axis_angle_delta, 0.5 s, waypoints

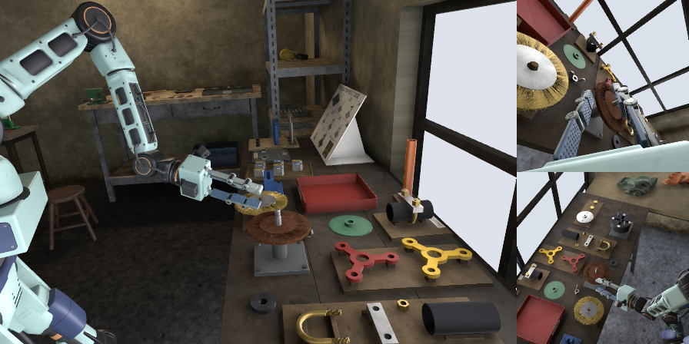R 566 -58 126, 75 -60 -27, -1 -42 91, 42. Base. Camera 304 -790 471, 34 88 -34, 92 -38 -7

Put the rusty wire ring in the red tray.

position: -8.9 -2.6 -1.7; rotation: -0.99 0.01 0.16 25.4
base: 0.0 0.0 0.0
